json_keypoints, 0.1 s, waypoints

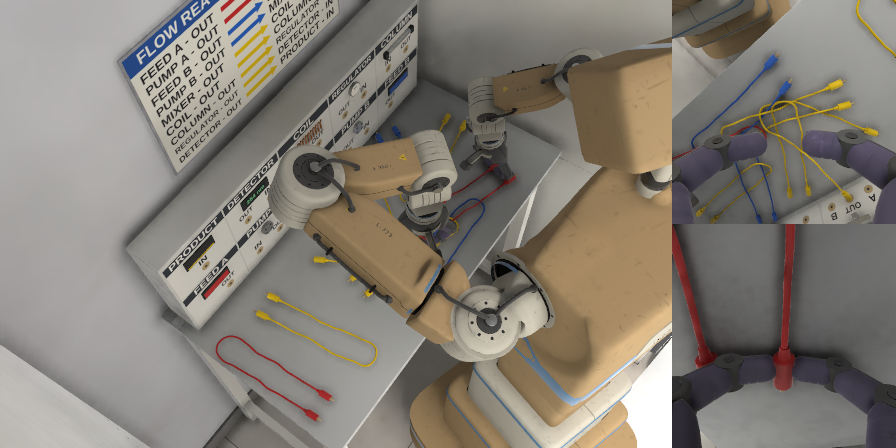R 425 -179 -1, 0 -21 -98, 100 0 0, 8, tips 0 -12 129, 0 12 130. L 275 169 231, 6 -2 -100, 34 94 0, 22, tips 0 20 130, 0 -19 130. Base. Camera -189 570 1390, 45 -23 -86, -57 -81 -9
{"right": {"points": [425.8, -154.3, 116.0, 411.6, -179.1, -1.4, 439.2, -179.0, -1.5], "thumb": [0.0, -12.4, 129.2], "index": [0.0, 11.7, 129.8]}, "left": {"points": [268.4, 171.8, 351.1, 282.3, 189.0, 231.3, 267.9, 149.3, 231.3], "thumb": [0.0, 20.0, 129.5], "index": [0.0, -18.8, 130.4]}, "base": [0.0, 0.0, 0.000]}

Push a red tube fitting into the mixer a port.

{"right": {"points": [424.1, -154.1, 128.4, 414.4, -178.8, 10.9, 434.4, -178.7, 11.0], "thumb": [0.0, -3.9, 124.3], "index": [0.0, -2.4, 121.4]}, "left": {"points": [268.6, 171.0, 351.2, 282.6, 188.8, 231.5, 268.6, 149.0, 231.3], "index": [0.0, -18.9, 130.4]}}
